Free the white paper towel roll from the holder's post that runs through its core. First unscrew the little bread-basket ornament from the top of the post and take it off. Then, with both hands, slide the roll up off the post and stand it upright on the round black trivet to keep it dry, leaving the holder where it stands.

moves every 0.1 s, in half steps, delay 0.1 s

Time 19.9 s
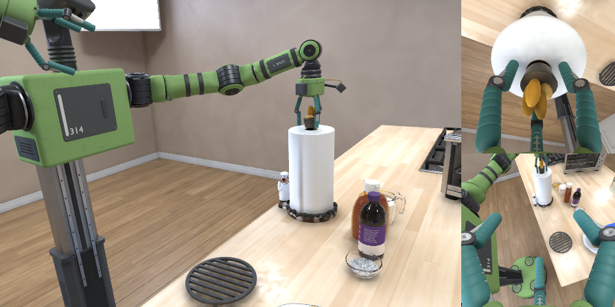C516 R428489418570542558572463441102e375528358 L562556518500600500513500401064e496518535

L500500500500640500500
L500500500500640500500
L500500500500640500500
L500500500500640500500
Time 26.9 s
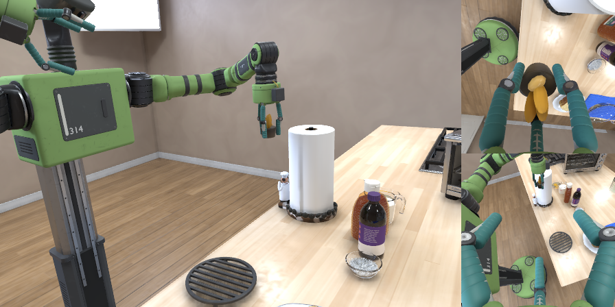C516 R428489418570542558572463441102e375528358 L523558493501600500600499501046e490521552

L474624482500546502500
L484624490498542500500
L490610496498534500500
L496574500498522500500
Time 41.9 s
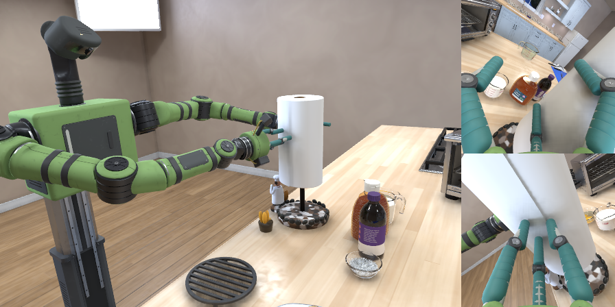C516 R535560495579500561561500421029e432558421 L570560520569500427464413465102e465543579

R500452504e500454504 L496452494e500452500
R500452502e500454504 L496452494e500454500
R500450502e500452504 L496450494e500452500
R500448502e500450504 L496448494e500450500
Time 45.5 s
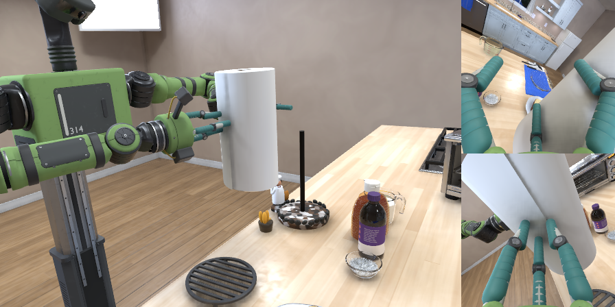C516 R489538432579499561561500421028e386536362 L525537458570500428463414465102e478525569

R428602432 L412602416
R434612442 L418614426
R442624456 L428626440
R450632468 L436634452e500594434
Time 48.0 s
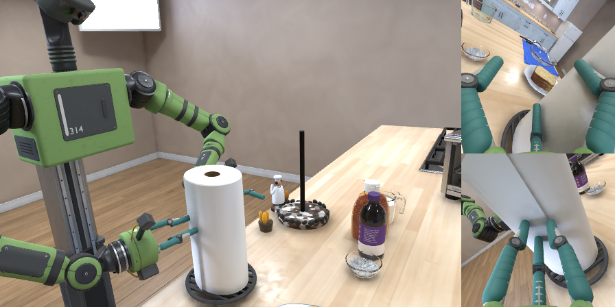C516 R468592417579499561561500421028e369553364 L504591441569499427463413466101e480561544

hold
hold
R490502494 L510508508
R474500482 L526508524
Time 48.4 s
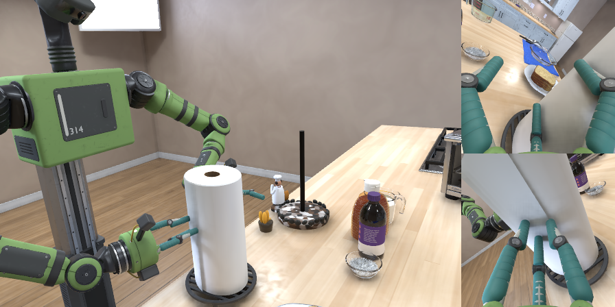C516 R468593417579499561561500421028e369553364 L504591441569499427463413466101e480561544

R454496464 L548506552502496502500
R440488452500500502540 L562498576500488500500
R432478448500500500540 L564490600500478500500e498456552
R430470450500500500540 L562484614500468500469
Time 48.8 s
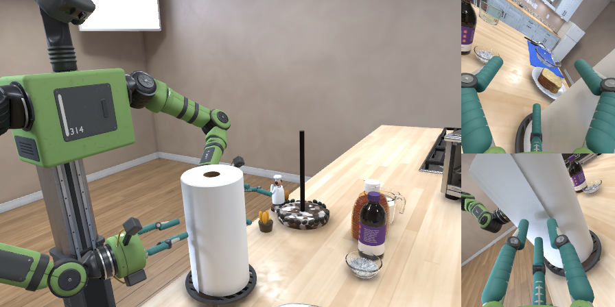C516 R462592411579500561561500421039e364551362 L511592449571500429465413465102e480558549

R432462450500500500540 L558480622500460500500
R438456452500500500531 L556478624500456500500
R444456456 L556476626500454500500
R454460464 L554476626500454500500
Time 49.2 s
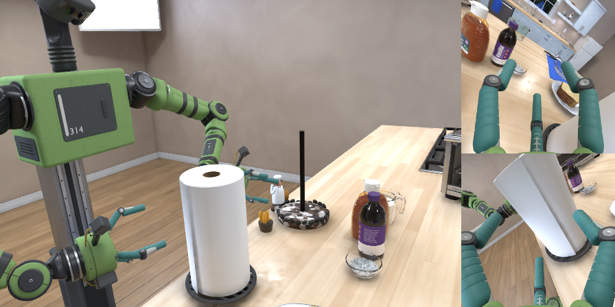C516 R450585403579500561561500421102e351541359 L522588471585500448474413458071e478550559

R470472478 L555474628500454500500
R484486488 L553476628500454500500
L552476626500454500500
L550478622500456498500
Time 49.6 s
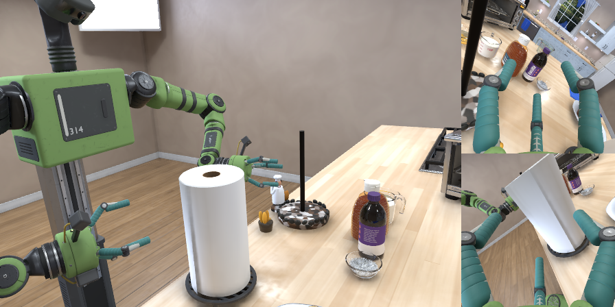C516 R446582400579500561561500421102e347538359 L529585488595500467484413453071e477545563

L544480608500460498500
L536482590500466498500
L524488558500478500500
L512494530
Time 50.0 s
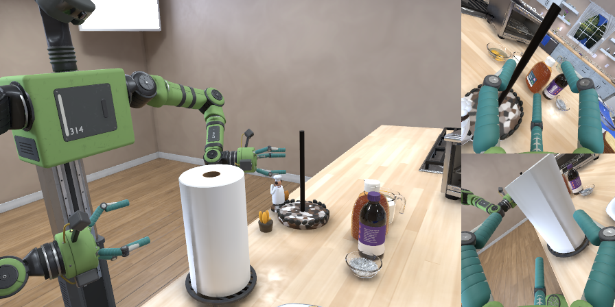C516 R446582400579500561561500421102e346538359 L536582505599500488494413451071e476540567

hold
L500500502500498500500
L500500500
hold
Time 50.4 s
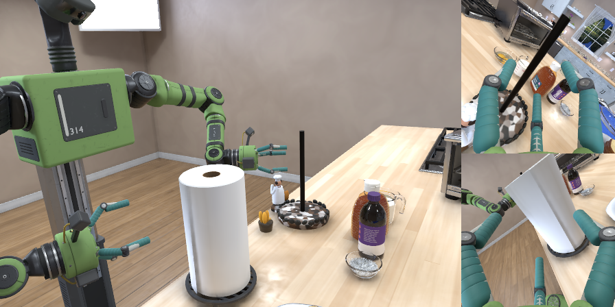C516 R446582400579500561561500421102e346538359 L537581508600500491496413451071e475538568

L516500498
L544500496
L570500494
L584500494e516502482
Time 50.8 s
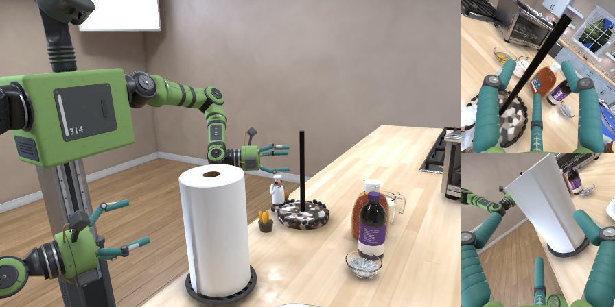C516 R446581400579500561561500421102e346538359 L540581507600500492496413451071e476539567

L580500494
L566500494
L548500496
hold
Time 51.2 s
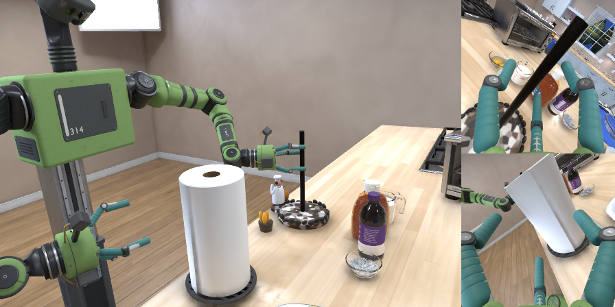C516 R446582400579500561561500421102e346538359 L554581506600500491496413450071e478540564

hold
hold
L500500500500500500460
L500500500500500500460
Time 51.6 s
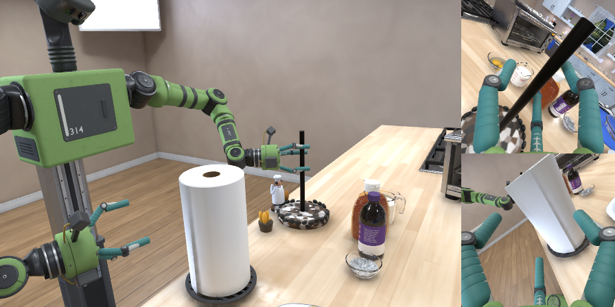C516 R446582400579500561561500421102e346538359 L555581506600500491496413451071e479540564

L500500500500500500460
L500500500500500500460
L500500500500500500470
L500500500
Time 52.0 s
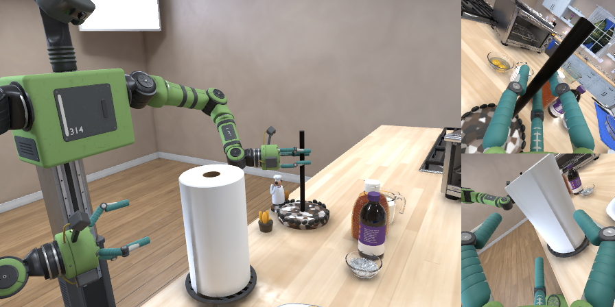C516 R446582399579500561561500421102e346538359 L555581506600500491495413451024e479540564

hold
hold
L506502510500498500500
L516502520500494500500
L528502534500490500500
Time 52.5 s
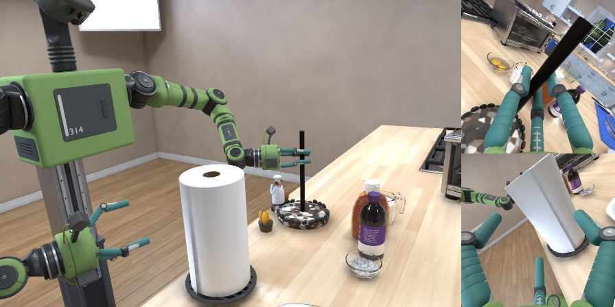C516 R446582399579500561561500421102e346538359 L555581506600500492496413451024e479540564

L538502544500486500500
L542502548500486500500
L540502548500488500500
L536502542500490500500
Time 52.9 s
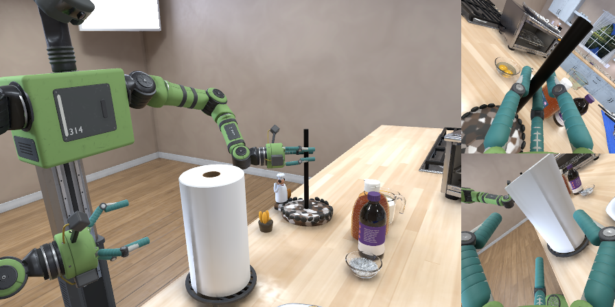C516 R446582400579500561561500421102e346538359 L561581512600500499499413450024e479540564

L530502536500490500500
L524502528
hold
hold
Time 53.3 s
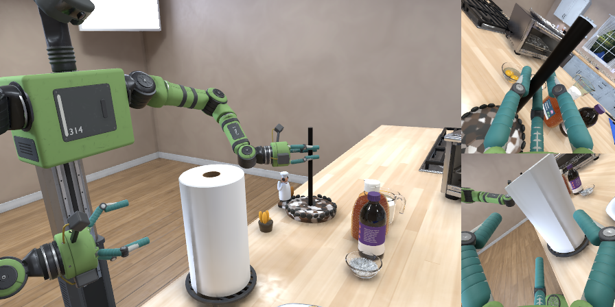C516 R446582399579500561561500421102e346538359 L564581516600500503501413450024e479540563

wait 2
R502500502 L504502504500500500540
L502502504500500500540
L502502504500500500540
L502502504500500500540
L502502504500500500540
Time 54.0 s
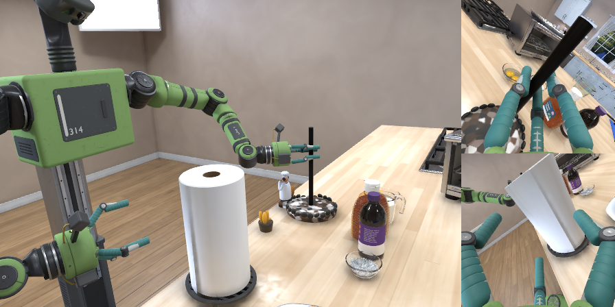C516 R446582399579500561561500421102e346538359 L565581517600500504502413450024e479540563

L502502504500500500540
L500500500500500500524
hold
L486496498500500500530
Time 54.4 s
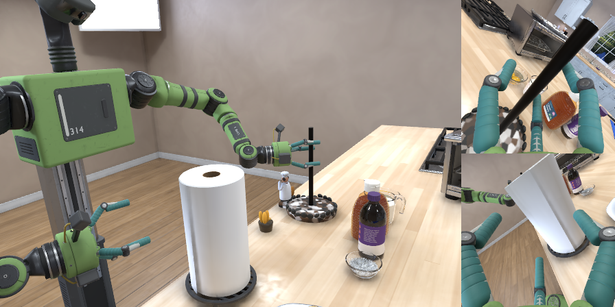C516 R446582400579500561561500421102e346538359 L565581517600500504502413450072e479540564

L462490496
L432482498
L404474496
L388468496
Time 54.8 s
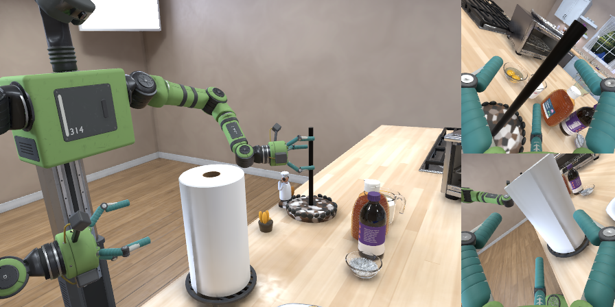C516 R446582400579500561561500421102e346538359 L559580517600500504502413450102e477537566

L380466494
L388468494
L402472494
L430478496
